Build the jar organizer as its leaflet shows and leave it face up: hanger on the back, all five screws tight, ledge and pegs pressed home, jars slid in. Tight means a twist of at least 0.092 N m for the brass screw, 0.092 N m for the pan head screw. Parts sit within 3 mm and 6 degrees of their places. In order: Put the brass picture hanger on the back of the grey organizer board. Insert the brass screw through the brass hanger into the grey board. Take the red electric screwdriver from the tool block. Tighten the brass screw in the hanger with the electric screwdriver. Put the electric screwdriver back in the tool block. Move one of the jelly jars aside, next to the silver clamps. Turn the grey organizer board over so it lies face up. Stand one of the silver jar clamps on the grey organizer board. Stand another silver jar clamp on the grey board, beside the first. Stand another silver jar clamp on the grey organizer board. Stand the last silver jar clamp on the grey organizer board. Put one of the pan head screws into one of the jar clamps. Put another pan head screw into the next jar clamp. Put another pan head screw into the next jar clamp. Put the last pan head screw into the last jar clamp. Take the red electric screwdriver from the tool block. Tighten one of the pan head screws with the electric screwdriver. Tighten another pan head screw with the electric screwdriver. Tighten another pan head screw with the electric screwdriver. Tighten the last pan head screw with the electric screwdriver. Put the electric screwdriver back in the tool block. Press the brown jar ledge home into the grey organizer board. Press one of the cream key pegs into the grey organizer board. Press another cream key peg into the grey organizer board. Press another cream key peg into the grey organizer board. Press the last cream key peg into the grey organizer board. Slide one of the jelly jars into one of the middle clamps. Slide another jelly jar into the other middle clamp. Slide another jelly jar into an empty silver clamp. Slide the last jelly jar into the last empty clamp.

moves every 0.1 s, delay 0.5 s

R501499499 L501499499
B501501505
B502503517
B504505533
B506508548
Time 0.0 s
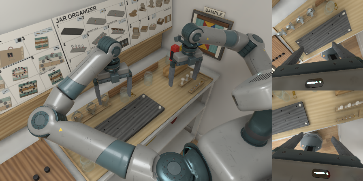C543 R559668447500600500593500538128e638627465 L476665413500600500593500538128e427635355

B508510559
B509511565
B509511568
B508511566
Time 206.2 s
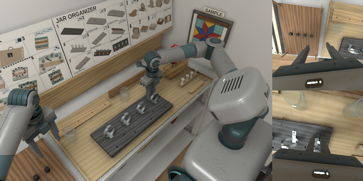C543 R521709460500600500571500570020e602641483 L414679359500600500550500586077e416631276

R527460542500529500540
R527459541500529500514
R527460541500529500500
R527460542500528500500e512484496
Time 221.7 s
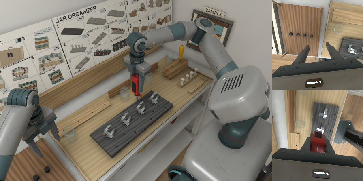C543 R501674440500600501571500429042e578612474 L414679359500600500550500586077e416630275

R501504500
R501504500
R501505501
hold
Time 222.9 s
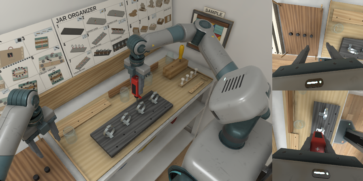C543 R501678440501600500571500430042e578614475 L414679358500600500550500586077e416630276

hold
R501505500
hold
hold
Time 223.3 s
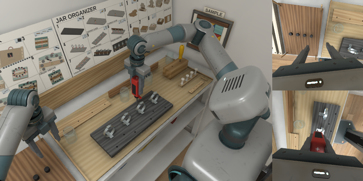C543 R501678440500600501571500429042e578614475 L414679358500600500550500586077e416630276

hold
R502505501
hold
hold
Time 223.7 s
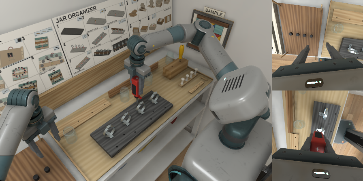C543 R501678440500600501571500429042e578614475 L414679358500600500550500586077e416630276

hold
hold
R502504500
R502504500
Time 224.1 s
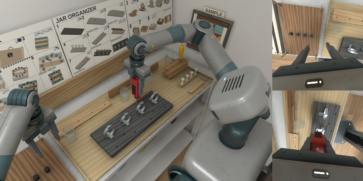C543 R501678440501600501571500429042e578614475 L414679358500600500550500586077e416630276

hold
R501505500
hold
hold
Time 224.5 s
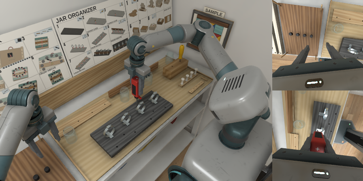C543 R501679440500600500571500429042e578615475 L414679358500600500550500586077e416630276

hold
R502505501
hold
hold
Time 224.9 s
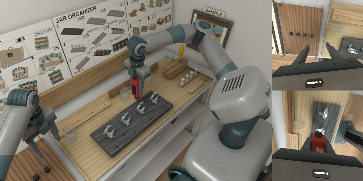C543 R501679440500600501571500429042e578615475 L414679358500600500550500586077e416630276

hold
hold
R501504500
hold
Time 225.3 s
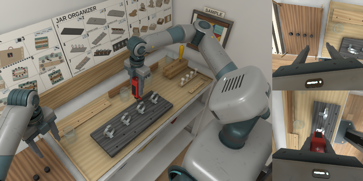C543 R501679440501600501571500429042e578615475 L414679358500600500550500586077e416630276

R501504500500501500500
hold
R502505501
hold
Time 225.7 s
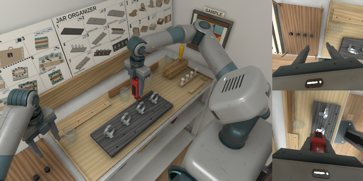C543 R501680440500600500571500430042e578615475 L414679358500600500550500586077e416630276

hold
R502506500
hold
hold
